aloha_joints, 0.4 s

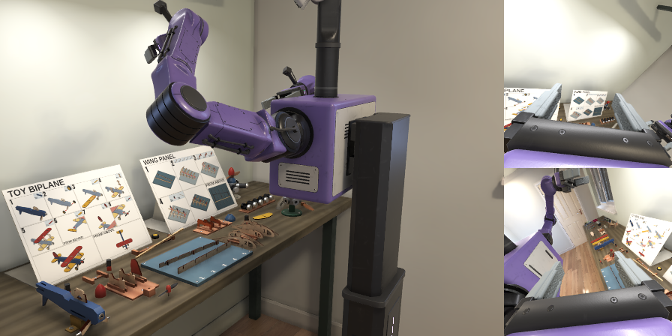R joints 145 115 61 132 128 85 -64, 329 -232 496, 11 97 -20, 96 -16 -23, 94. L joints 156 78 72 129 82 55 35, 455 175 654, 82 -53 -23, -46 -84 28, 94. Torso joints 827. Base. Camera -426 1157 628, 51 -83 -22, -85 -52 1
[2.728, 1.367, 1.251, 2.260, 1.424, 0.960, 0.615, 1.00, 2.524, 2.014, 1.060, 2.311, 2.239, 1.489, -1.115, 1.00, 0.827, 0.000, 0.000, 0.000]

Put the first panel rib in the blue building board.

[2.735, 1.381, 1.254, 2.268, 1.426, 0.970, 0.607, 1.00, 2.525, 2.017, 1.062, 2.317, 2.239, 1.487, -1.112, 1.00, 0.827, 0.022, 0.000, -0.045]
